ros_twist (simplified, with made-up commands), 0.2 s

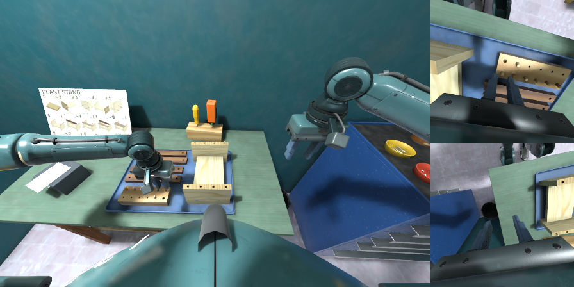R 377 -237 249, 1 0 -100, -1 100 0, 46. L 373 191 83, 1 -1 -100, 3 100 -1, 20. Base. Head 0 45. Camera 110 0 560, 71 0 -71, 0 -100 0

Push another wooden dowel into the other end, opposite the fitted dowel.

right_twist: {linear: {x: 0.000, y: 0.000, z: 0.000}, angular: {x: 0.00, y: 0.00, z: 0.00}}
right_gripper: {position: 0.046}
left_twist: {linear: {x: 0.000, y: -0.003, z: -0.032}, angular: {x: 0.00, y: 0.00, z: 0.00}}
left_gripper: {position: 0.020}
cmd_vel: {linear: {x: 0.000, y: 0.000}, angular: {z: 0.00}}
head: {pan: 0.00, tilt: 0.00}
